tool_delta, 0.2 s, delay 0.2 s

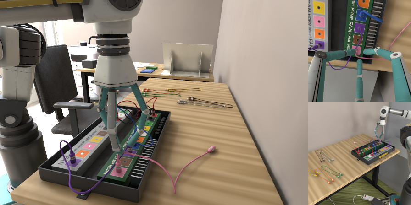R -67 240 355, 3 100 3, 82 -1 -57, 23, tips 0 -17 199, 15 9 199, -16 9 199. Base. Camera 346, 1 36 93, 100 -2 0

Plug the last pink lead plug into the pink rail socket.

R562536492503527565499t500500500i501500500m500500500
